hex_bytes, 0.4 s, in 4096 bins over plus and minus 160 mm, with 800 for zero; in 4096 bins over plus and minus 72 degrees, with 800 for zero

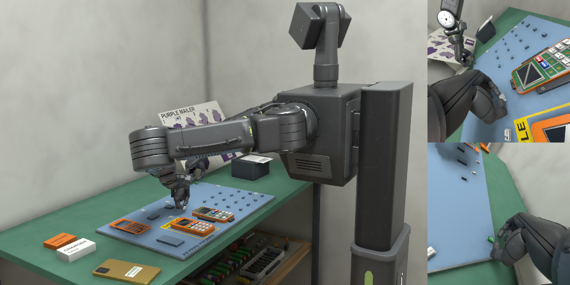R -90 527 1589, 0 100 0, -95 0 -31, 2, tips 14 29 91, 15 51 92, 5 36 62, -8 34 55, -18 33 50. L -116 517 1294, -1 100 0, -35 0 -94, 2, tips 15 -28 91, 15 -49 92, 5 -36 59, -8 -34 52, -18 -33 48. Base. Camera 545, -1 23 97, 100 3 0

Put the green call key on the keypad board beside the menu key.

800800800800800800F89800800800800800800800800800800800800800800800CBA8C37EE8068078DFFF5800800800800800800800800800800800800800800800800800800
